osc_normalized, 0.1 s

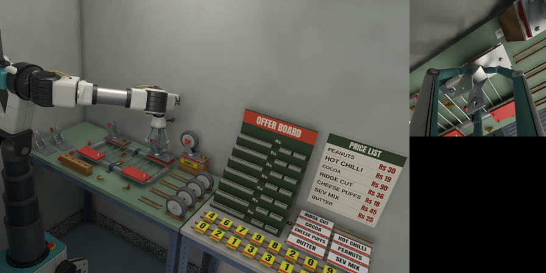R 567 -338 68, -2 -7 -100, -87 -49 5, 37, tips 0 -24 197, 18 14 198, -23 15 198. Base. Camera -736 -1220 981, 81 38 -45, 49 -86 13

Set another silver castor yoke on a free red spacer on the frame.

[-0.002, 0.000, -0.005, 0.000, 0.000, 0.000, 0.75, 0.000, 0.000, 0.000, 0.000, 0.000, 0.000, 0.000, 0.000, 0.000, 0.000, 0.000, 0.000]
